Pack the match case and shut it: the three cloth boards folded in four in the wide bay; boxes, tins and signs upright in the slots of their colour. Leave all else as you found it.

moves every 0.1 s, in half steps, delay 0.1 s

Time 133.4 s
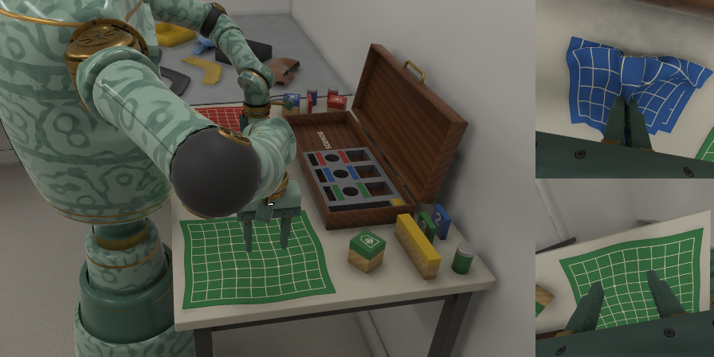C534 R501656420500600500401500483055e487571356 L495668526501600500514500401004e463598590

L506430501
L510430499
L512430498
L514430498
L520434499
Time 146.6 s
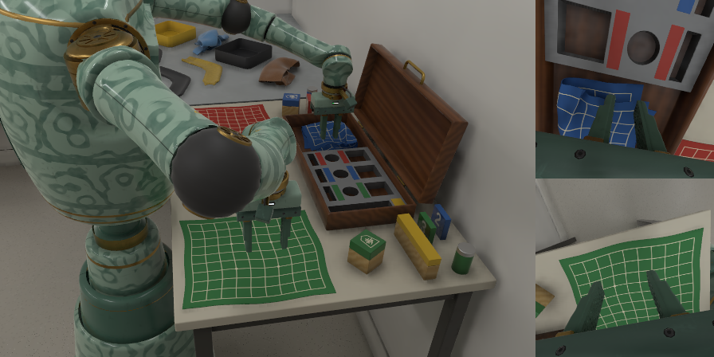C534 R501656420500600500401500483055e487571356 L545673554499600500402499482025e480593570

L500546500
L500528500
L500512500
hold
hold
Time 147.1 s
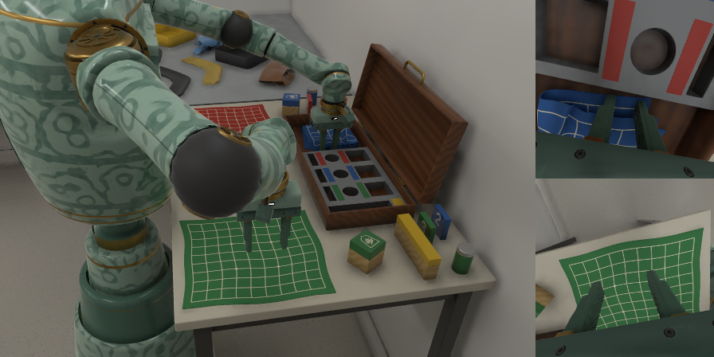C534 R501656420500600500401500483055e487571356 L545683554500600500402500482025e480599564

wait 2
L498504502
L496504503
L491504507
L486504512
L484504514
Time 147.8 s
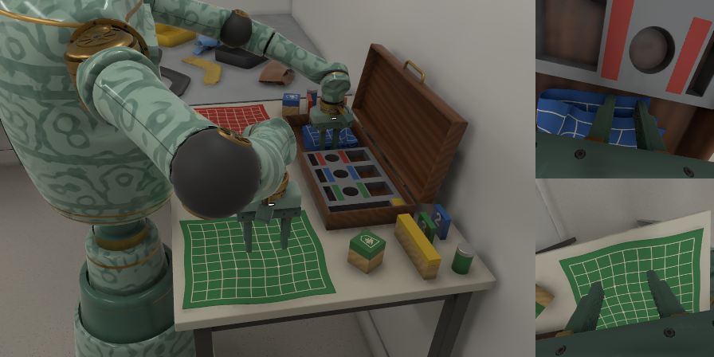C534 R501656420500600500401500483055e487571356 L545683555500600500402500482025e480599565

L484504516
L484504516
L484504516
L488504513
L491504511
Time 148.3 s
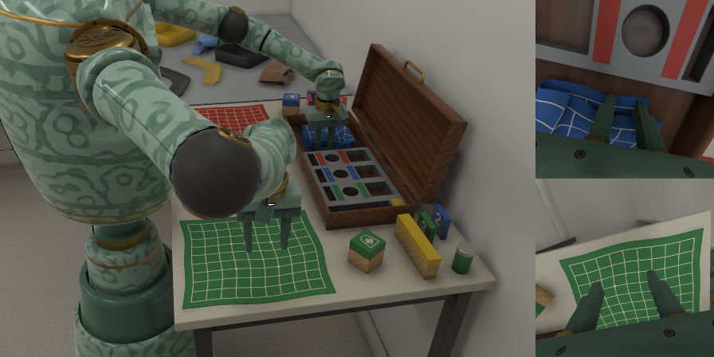C534 R501656420500600500401500483055e487571356 L542683558500600499402500482025e477598571

hold
hold
hold
L496492503
L496478503502500500503
L498452500
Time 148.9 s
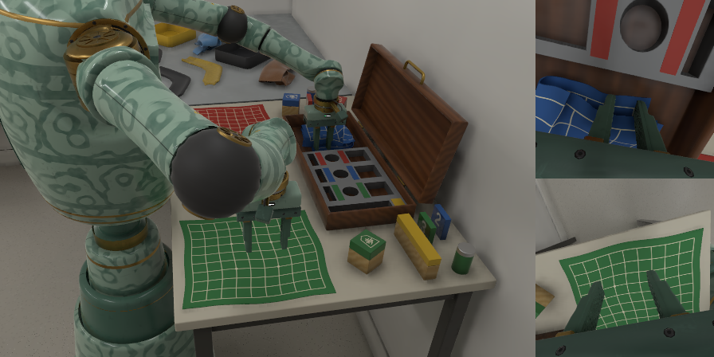C534 R501656420500600500401500483055e487571356 L541683558500600500402500482025e477598572

L499432496500500500510
L498422488e496462528
L496420483500500502509
L494420481
L496418481500500500507
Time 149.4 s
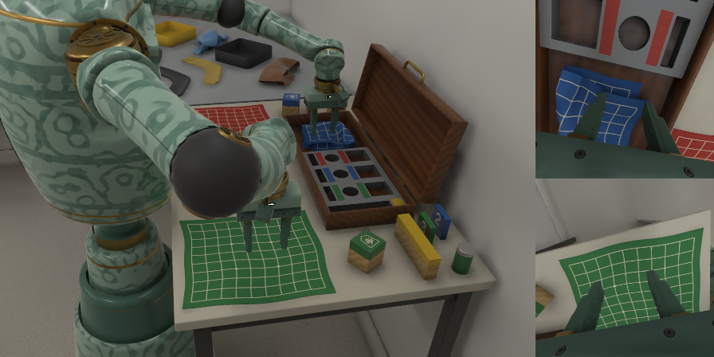C534 R501656420500600500401500483055e487571356 L541666557500600500402500482045e476589579

L496422481
L496426483500500500503
L496444487
L497462492
L499482496
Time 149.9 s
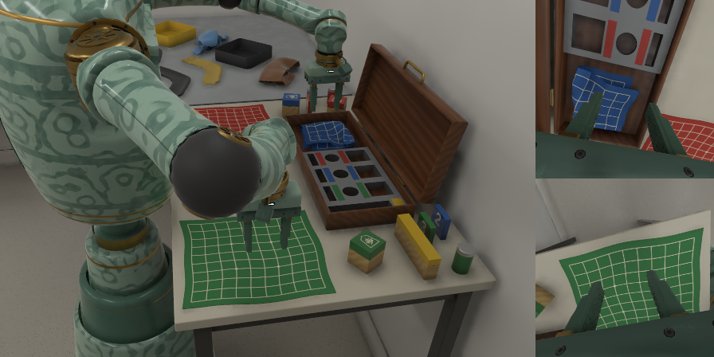C534 R501656420500600500401500483055e487571356 L540648552500600500402501482055e476578583

hold
hold
L493502489
R498502500 L485504476
R498508498 L471508456
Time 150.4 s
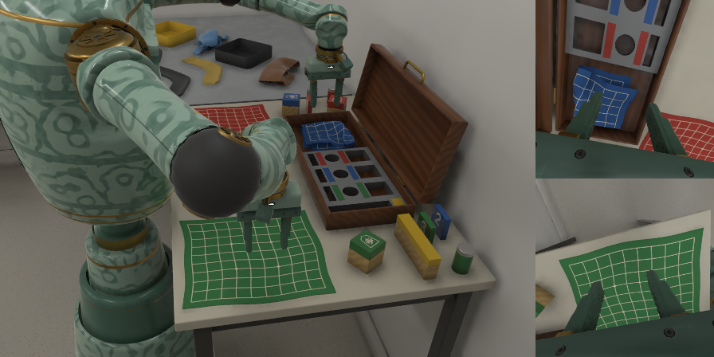C534 R501656420500600500401500483055e487571356 L539646551500600500402500482055e476577583

R498512498e498512500 L462510439
R496512499e500514502 L455512426
R496512499 L452512421498502500503
R498512498 L450512421
R496512498500502500503 L451512423498500502497
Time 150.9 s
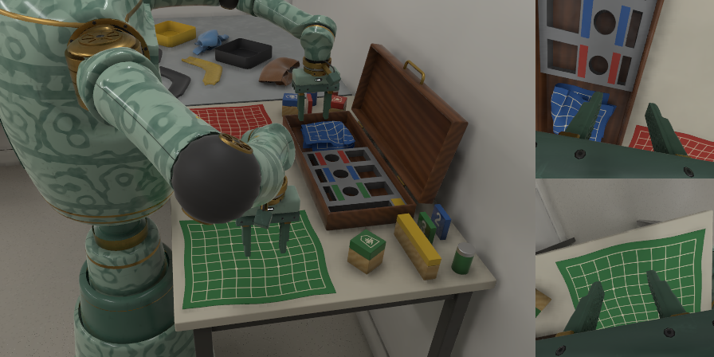C534 R501659420500600500401500483055e487573356 L529648535500600500402500483057e476579582

R496512498 L452514421500500502500
R496512499500500500496 L452514421
R498512500 L452512421500502500500
R498512500500500500496 L450512423
R496512498 L450512423
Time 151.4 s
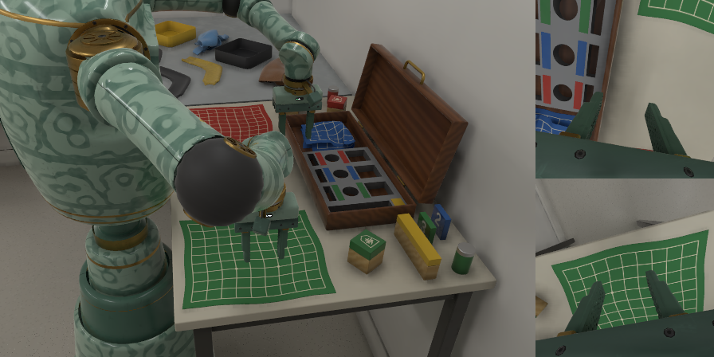C534 R500662420500600500401500484053e488574357 L517652515500600500401500483054e480582575

R496512498 L451514423500502500503e516526456
R496514498 L453516423
R496518499 L453522425498500500495
R498522500e500518502 L454534432498500500500
R498526500 L456546438
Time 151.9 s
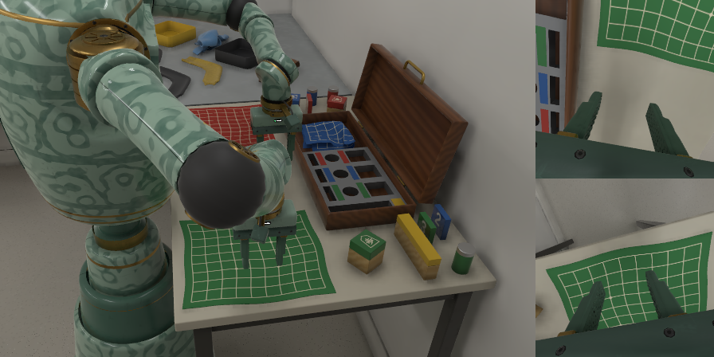C534 R499666419499600500401499484053e489576357 L504656495500600500401500484053e484588563

R496532499 L459556442
R496534499500500498500 L459560444
R496532499 L463558447
R498530500 L464554449
R498522500 L473542462
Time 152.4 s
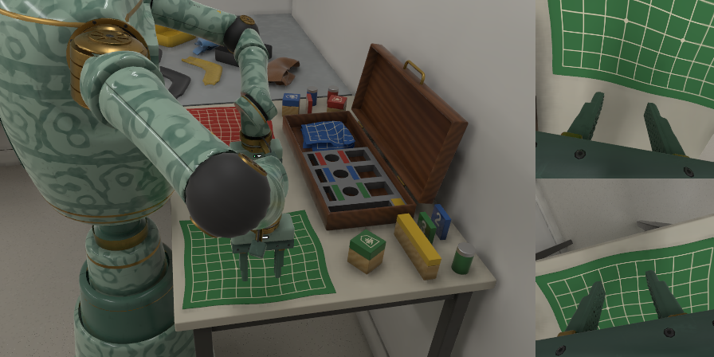C534 R499674419500600499401500484053e490580359 L494670480500600500401500484052e484599550

R498514500 L481526475
L491510489
R498502502
hold
hold
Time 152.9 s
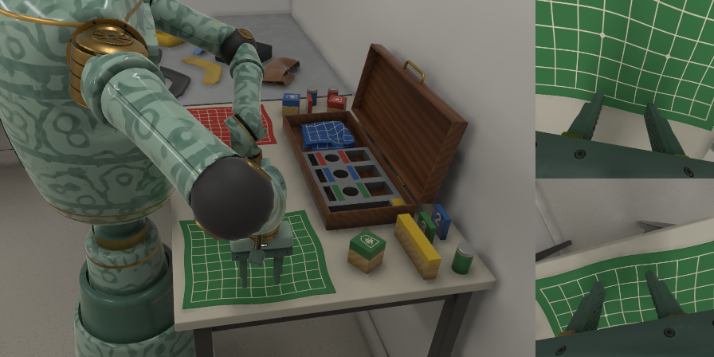C534 R499678419500600500401500484053e491582360 L490677474500600500401500484052e483604544

R500504500 L498504500
R498510500 L498510500
R498518500 L498520502
R496526499 L498526502
R498530500 L498530502
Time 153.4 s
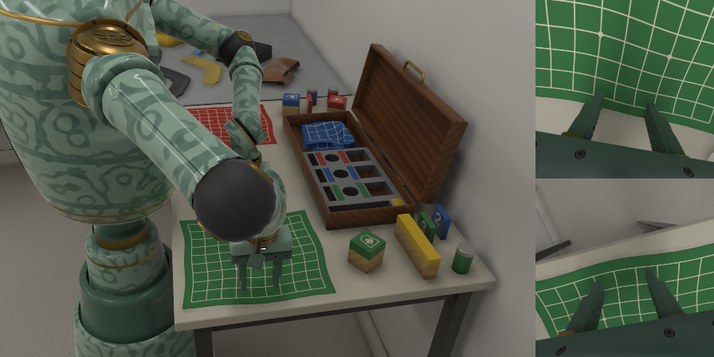C534 R498681419500600500401500484053e492584361 L489681475500600500401500484052e482606544

R498528500 L498528500
R498520500 L498522500
R498514500 L498514500
L498506500
hold
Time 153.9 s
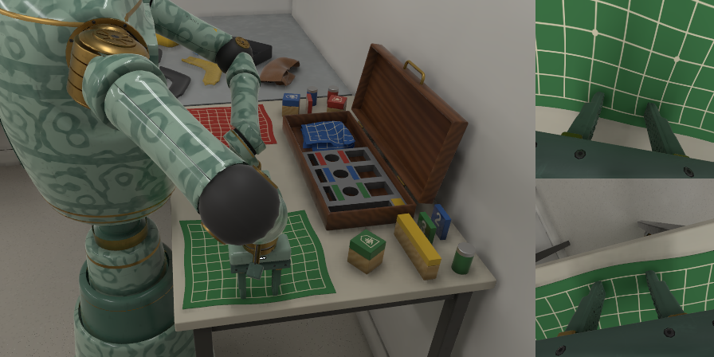C534 R498685419500600499401500484053e493586362 L489685475500600500401500484052e480609543

hold
R498508500500502500490 L500504500500500500490
R498508500502502500490 L500504500500500500490
R500508500502500500490
hold
R500508498500500500492 L500504500500500500492
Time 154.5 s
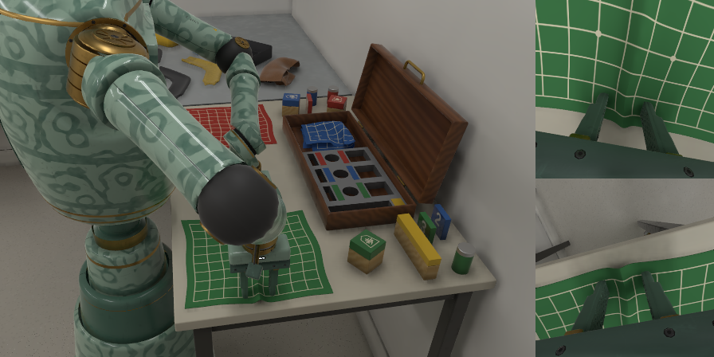C534 R498685419500600500401500484042e493586362 L489685474499600500401499484042e480609543

hold
hold
hold
R500508498500500500491 L500504502500500500490
L500504502500500500490
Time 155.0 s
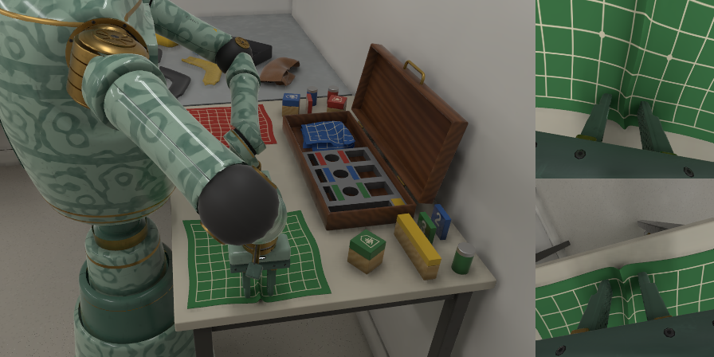C534 R498685419500600500401500484026e493586362 L489685474499600500401499484025e480609543

L500504502500500500503
hold
R500508498500500500492 L500504500500500500490
L500504500500500500490
hold
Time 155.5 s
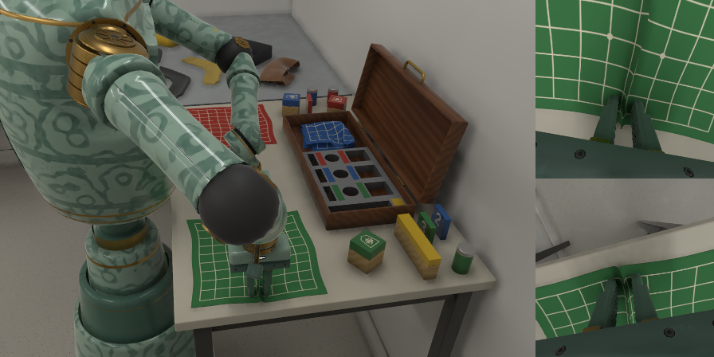C534 R498685419500600500401500484019e493586362 L489685474499600500401499485018e480609543

hold
R500508498500500500491 L500504500500500500492
R500508498500500500491
hold
hold
R500508498500500500494 L500504500500498500495
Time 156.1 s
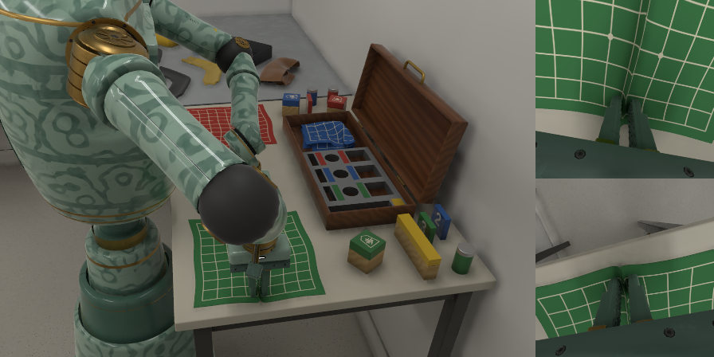C534 R498685419500600499401500484011e493586362 L489685474500600500401500485011e480609543

R500508498500500500494 L500504500500498500495
hold
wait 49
R500500498 L500496502
R500488498 L500486502
R500470498 L500466500e507488507
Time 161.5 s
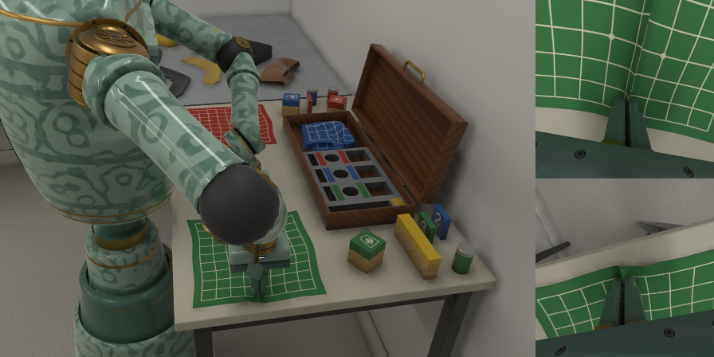C534 R498685419500600499401500484003e493586362 L489685475500600500401500484003e480609543

R498452500 L498450500
R498442500e488468482 L498442500
R500438500 L500442500
R500440500 L500442500
R500442500 L500440502
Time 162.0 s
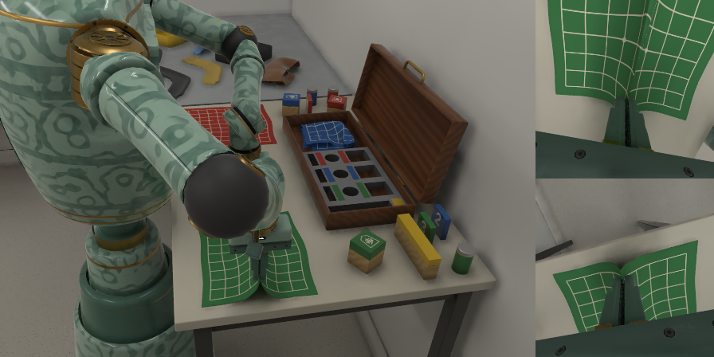C534 R498670419501600500401501485003e489579357 L489670474500600499401500484003e484601545

R500442500500498502500 L500440502
R502440502 L504442502
R503440504 L505442507
R505442507 L507442509
R509444509 L507444509
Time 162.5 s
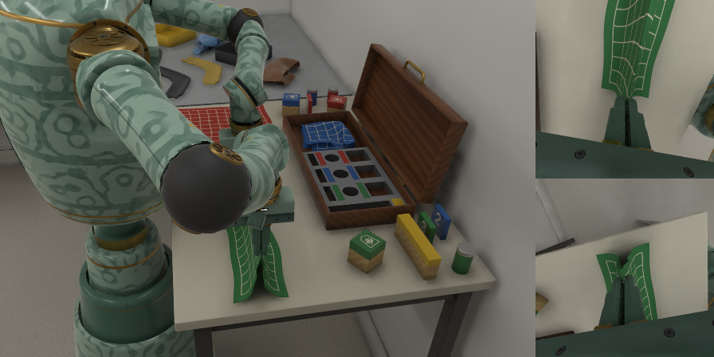C534 R499656420500600500401500484003e485575354 L490656475500600500401500484003e487593547

R509448509 L507448509
R507460507 L507460509
R503474504 L503474506
L502488502e500498502
R500496502 Le498504500
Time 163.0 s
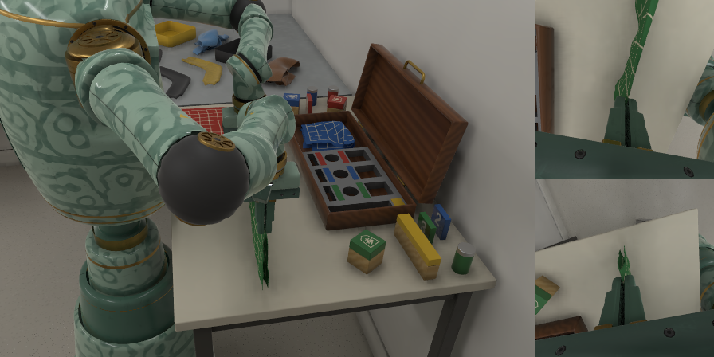C534 R500646421500600500401500484003e484572354 L492646477500600500401500484003e488585549

hold
R500500500
hold
hold
hold
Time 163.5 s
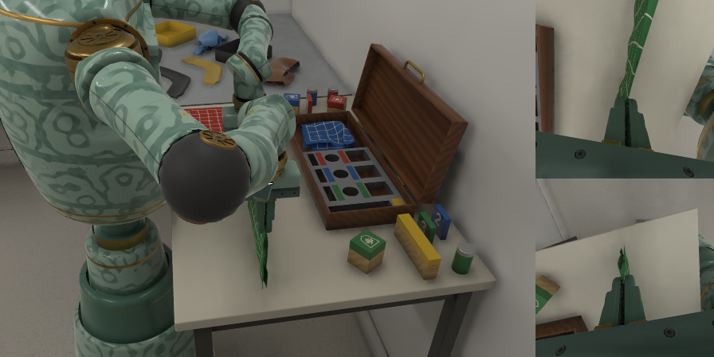C534 R501646422500600500401500484003e485571354 L492646477500600500401500484003e488586549

hold
hold
hold
hold
hold
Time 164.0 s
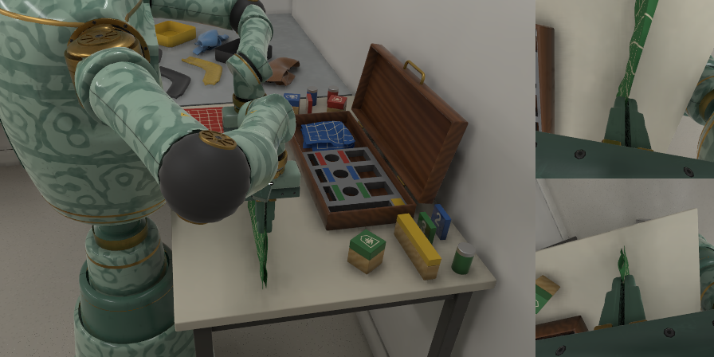C534 R501646422500600500401500484003e485571354 L492646477500600500401500484003e488586549

hold
hold
hold
hold
R500498502 L500498502
R503496508 L503496510
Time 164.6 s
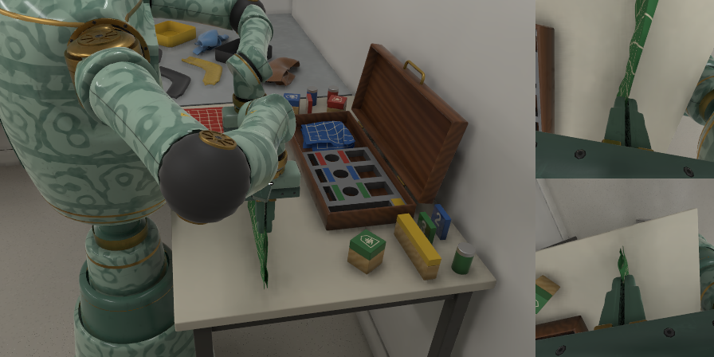C534 R501646422500600500401500484003e485571354 L492646477500600500401500484003e488586549

R508494519 L506494519
R512490534 L511490536
R516486548 L518486549
R521484557 L523484559
R522484561e559486556 L524484562
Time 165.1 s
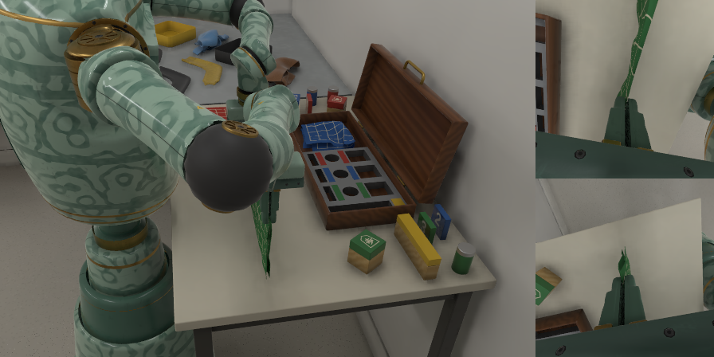C534 R503644428500600500401500484003e492570360 L494644484500600500401500484003e487584556

R522482561e555482558 L524482562502500500500
R523482559 L522482561
R523482559 L523482559
R523482559 L523484559
R523484559 L522484561
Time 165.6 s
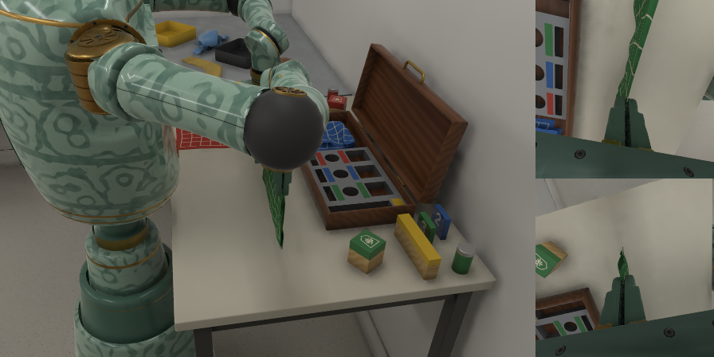C534 R509640444500600500401500484003e506567374 L501639499500600500401500484003e483579569

R524486562 L524486562
R524490562 L524490562
R527492560 L526492562
R527494560 L528494560
R527496560 L528496560
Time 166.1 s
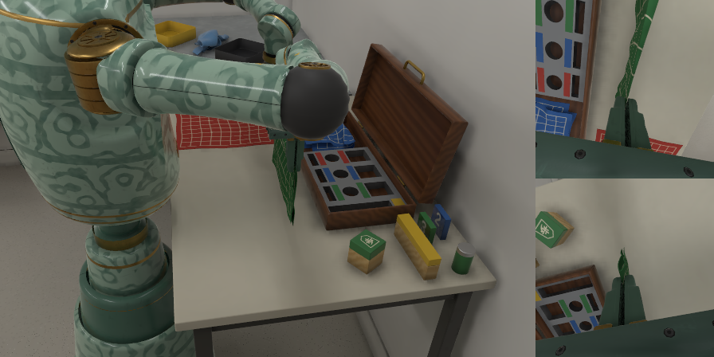C534 R517637461500600499401500484003e516566393 L508636517500600500401500484003e476574582

R527496560 L528496560
R527496558 L527496560
R527496558 L527494560e479498525
R527496560 L527494560
R528496560 L528496560
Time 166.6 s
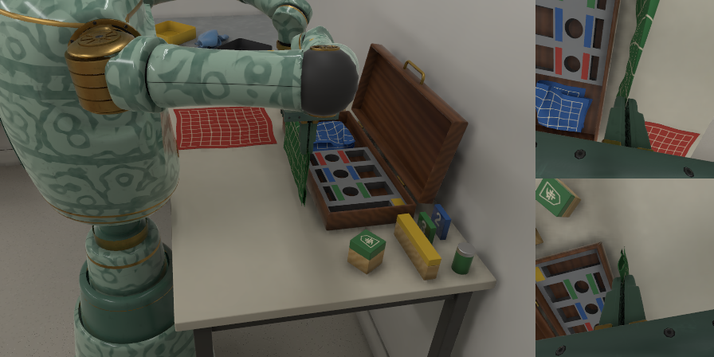C534 R524636475500600499401500484003e519566405 L515635531500600500401500484003e472573588

R528496560 L528496560
R527498558 L527498560
R525502560 L525502560
R523512559 L523512559
R519520555 L517520557
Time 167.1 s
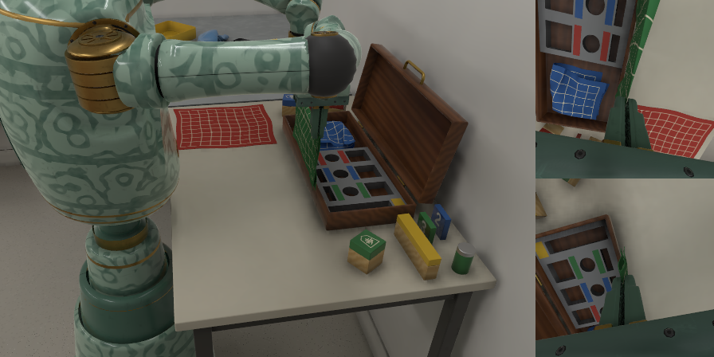C534 R531636491500600499401500484003e521566421 L522635546500600500401499484003e468572593

R510528548 L510528550
R501534538 L499532540502500498500
R483540522502500496500 L481536522502500496500
R469542504 L467540506
R458544495501500494500 L456544496501500496500
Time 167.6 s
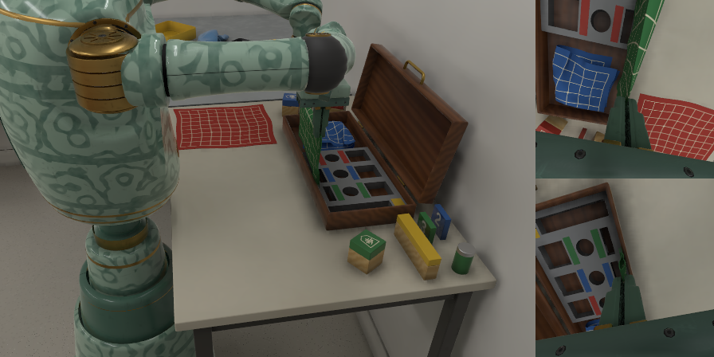C534 R532643502501600499401500484003e520571433 L523643558500600500401501484003e464575596

R455544492501500494500 L452544494501500494500
R453544492501500494500 L452544494501500494500
R451546492501500496500 L453546492501500496500
R451544490501500496500 L453544492501500496500
R451542490501500494500 L451542492501500494500
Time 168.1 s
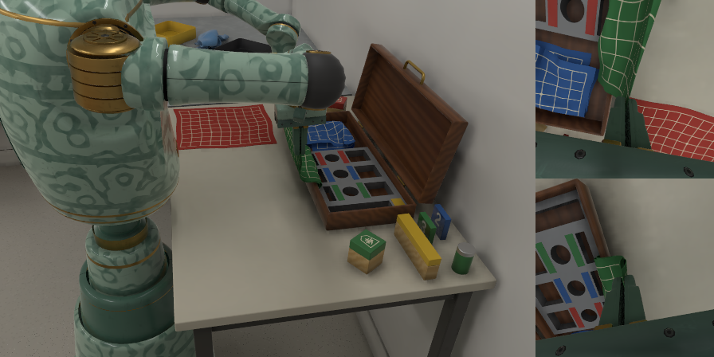C534 R521655501505600500401505484003e520578432 L512654556505600501401505484003e456581601

R449542491501500494500 L448542493501500492500
R451540492501500494500 L448540493501500494500
R451540492501500494500 L449540491501500494500
R451540490501500492500 L449542491501500494500
R449542489501500492500 L449542491501500494500
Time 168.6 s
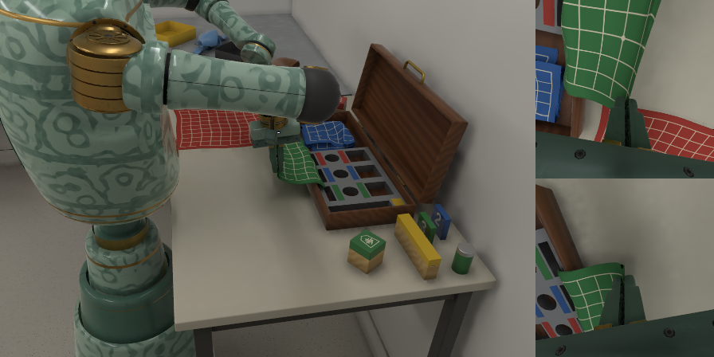C534 R508666499510599501402510484003e518585433 L499665554510599502402510484003e448587605

R449540491501500494500 L448540493501500494500
R449540491501500494500 L448540493503500494500
R451540490501500494500 L451540492503500494500
R451540490501500494500e484538514 L451540492501500494500
R455536490 L455536492501500494500
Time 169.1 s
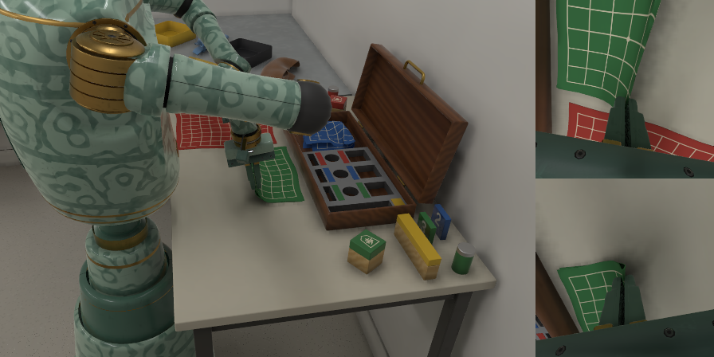C534 R495677497516599502403516484003e516592437 L486676552516599503403516484003e441593606

R465526493501500496500 L465526493e496502501
R478516495 L478516495500502498500e516484500
R490508497 L490508499e516482500
L496502501
hold
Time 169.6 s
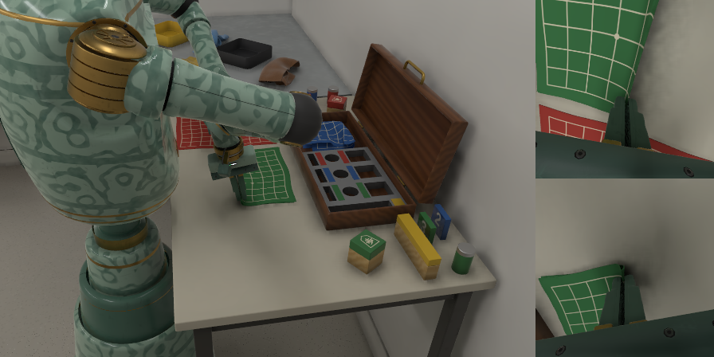C534 R487683495519598503403519484003e513598440 L478682551519598503403519485003e441593606

hold
hold
R500498498500500500510 L500500500500498500510
hold
R498498500 L498498500500500500500
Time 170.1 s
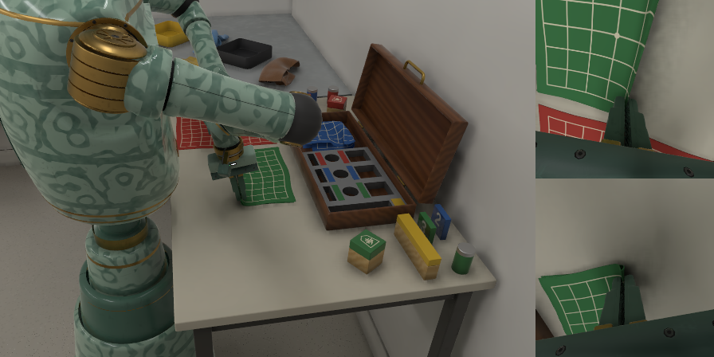C534 R487683495519598503403519484003e513598440 L478682551519598503403519484013e441593606

hold
R498498500500500500522 L500496500500500500522
R496486499 L496486498
R492470497500500500506 L492472497500500500506
R489454493 L488456496500498500500
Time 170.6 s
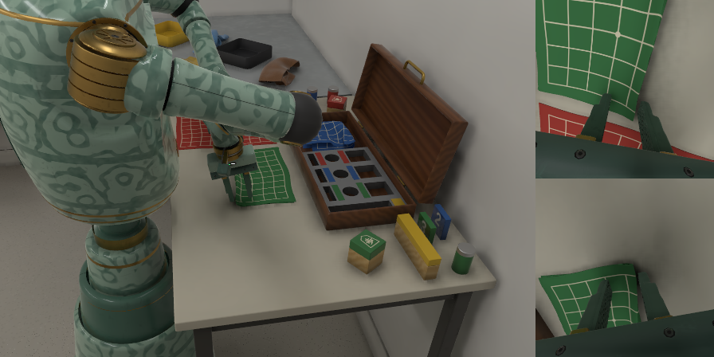C534 R487682495519598503403519484035e513598440 L478681551518598503403519484035e440593607

R490448487 L489448494500494502500
R501454476498500504500 L499456494498484504500
R513468465497500508503 L509472491497474508503
R520476458499500510500 L517482490497470510500
R522478456498500512500 L519486490495468509500
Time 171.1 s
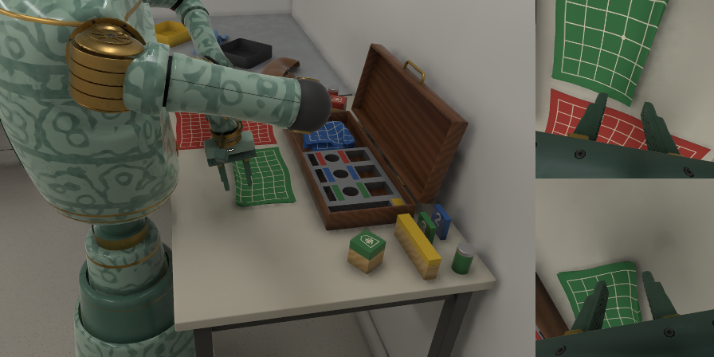C534 R486671491516599502403516484044e517590435 L477671550516599503405516474044e440589608

R522478456498500512500 L517486490495468509500
R522478458497500510504 L517486490495468509504
R522478456497500510500 L519484490495470507500
R522478456499498510500 L519484490495470507500
R522478456499498510500 L517484490495468509500
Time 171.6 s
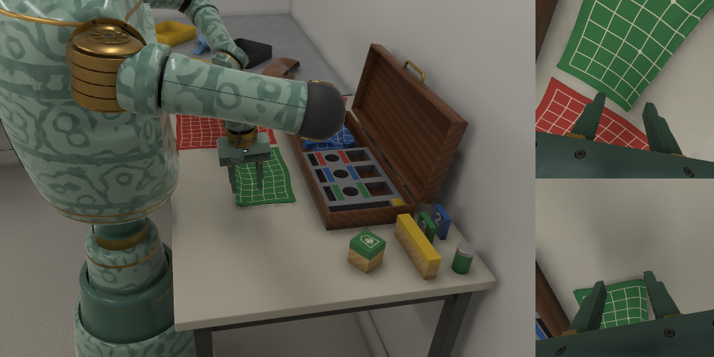C534 R492665479507600501402507484048e519585420 L482667547506600502415507448048e445589606

R520480458499500508500 L518488488497468510503
R519482462497500506500 L516492486497468506500
R517486466498500504505 L514496482498468502500
R514488470 L515500480498468500500
R514490472 L515502478500468500500
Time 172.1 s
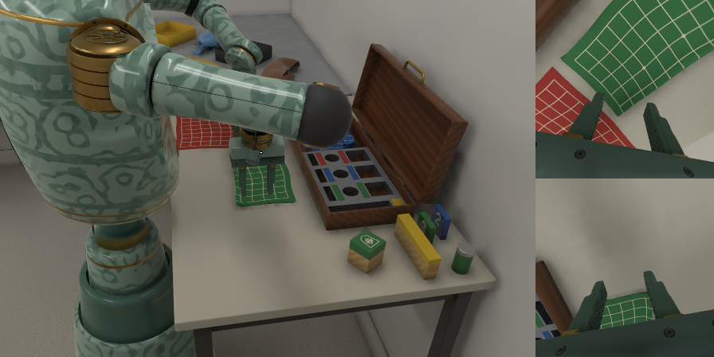C534 R497660469500600500401500483053e519580406 L486665544500600500434500425051e450590603

R514490474 L513504476500468500500
R514490474 L513504476500468500503e522510483
R512490471 L513504477500468500500
R512490471500500500503 L515504478500468500500
R514492472 L515504478500468500500
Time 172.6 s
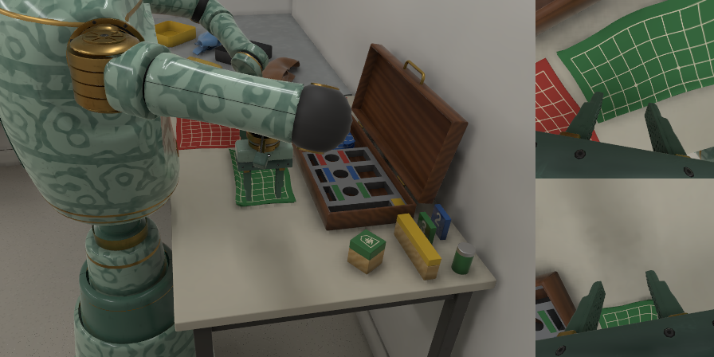C534 R500658462500600500401500483053e517576397 L490666538500600500458500409054e455594599

R514492474500500500496 L513504476500468498500
R512490473 L513504476500468498500
R512490473 L513502476500468500503
R514490472 L513502476500466500500
R514490472 L513504477500466500500
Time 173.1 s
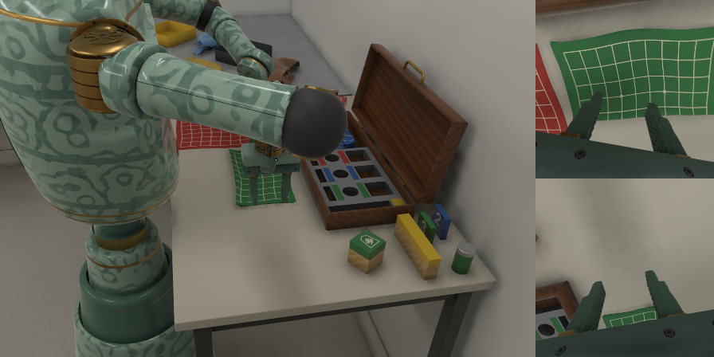C534 R504655454500600500401500483052e513573387 L494667531499600500489500401057e460599592

R512492473 L513504479498468498500
R511492477 L513504479498472498500
R508494483 L510502483500478500500
R506496487 L507500489500486500500
L503500494500494500500
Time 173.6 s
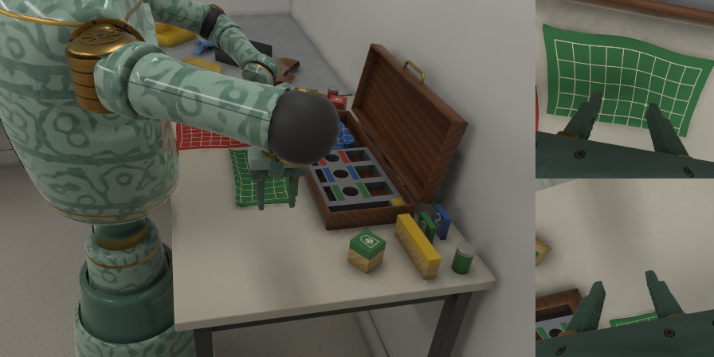C534 R507653448500600500401500483052e511571382 L497668527500600500513500401057e462602589

R500498498
hold
hold
L498504500500500500505
L498512502500500500503
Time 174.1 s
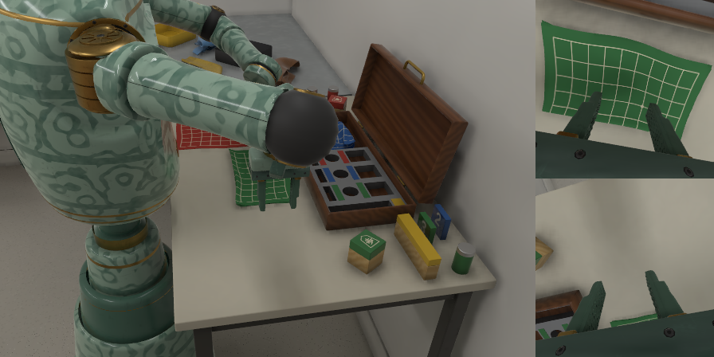C534 R507653448500600500401500483052e510571381 L498668526500600500516500401062e462603588

L496522501
L496530501
L498534500
L498536500
L498536502
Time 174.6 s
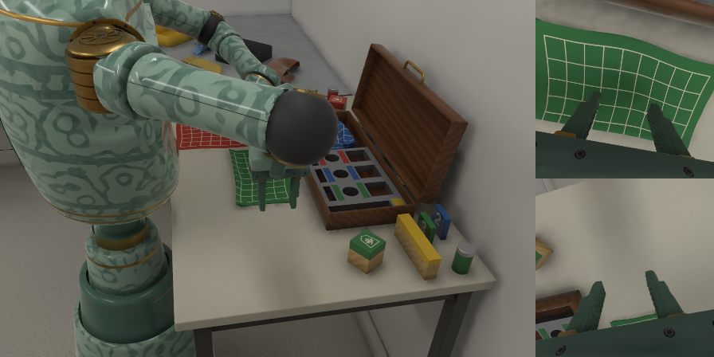C534 R507653448500600500401500483052e510571381 L497675526500600500516500401060e461606587

L496536499
L498536500500500500505
L498534500
L498526502500500498497
L500514500
